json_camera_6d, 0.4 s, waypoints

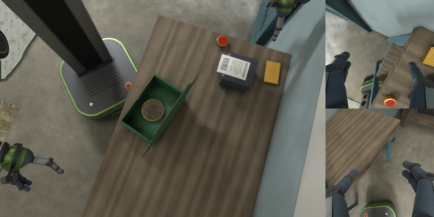R -388 224 755, 36 69 63, -91 41 6, 102, tips 0 -60 145, 12 59 147, -12 59 147. L 446 -355 945, 12 19 97, -1 98 -19, 126, tips 0 75 145, 12 -74 147, -12 -74 146. Base. Camera 929, -1 -21 -98
{"right": {"position": [-0.388, 0.224, 0.755], "rotation": [0.217, 0.597, -0.772, -0.909, 0.413, 0.064], "gripper": 0.102, "thumb": [0.000, -0.060, 0.145], "index": [0.012, 0.059, 0.147], "middle": [-0.012, 0.059, 0.147]}, "left": {"position": [0.446, -0.355, 0.945], "rotation": [0.993, -0.016, -0.116, -0.007, 0.982, -0.190], "gripper": 0.126, "thumb": [0.000, 0.075, 0.145], "index": [0.012, -0.074, 0.147], "middle": [-0.012, -0.074, 0.146]}, "base": [0.000, 0.000, 0.000]}

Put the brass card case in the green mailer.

{"right": {"position": [-0.388, 0.225, 0.756], "rotation": [0.218, 0.597, -0.772, -0.909, 0.413, 0.063], "gripper": 0.102, "thumb": [0.000, -0.060, 0.145], "index": [0.012, 0.059, 0.147], "middle": [-0.012, 0.059, 0.147]}, "left": {"position": [0.446, -0.355, 0.945], "rotation": [0.993, -0.016, -0.116, -0.007, 0.982, -0.189], "gripper": 0.126, "thumb": [0.000, 0.075, 0.145], "index": [0.012, -0.074, 0.146], "middle": [-0.012, -0.074, 0.146]}, "base": [0.004, 0.005, -0.053]}
